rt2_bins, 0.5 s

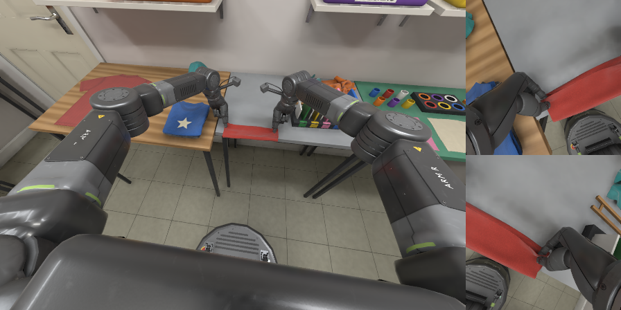R 593 -107 18, -52 5 -85, 85 0 -52, 0, tips 15 39 125, 18 52 126, 7 45 63, -10 43 56, -22 42 51. L 595 118 18, -51 -23 -83, -85 0 53, 0, tips 16 -38 125, 17 -53 126, 7 -45 63, -10 -43 56, -22 -42 51. Base. Head 8 54. Camera 99 10 556, 52 8 -85, 14 -99 -1

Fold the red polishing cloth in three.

0 129 128 135 128 128 128 229 127 106 131 125 152 132 128 127 134 128 125 134 128 126 133 129 128 134 128 128 128 230 126 149 131 125 105 132 128 128 135 128 130 134 128 130 133 128 128 128 128 128
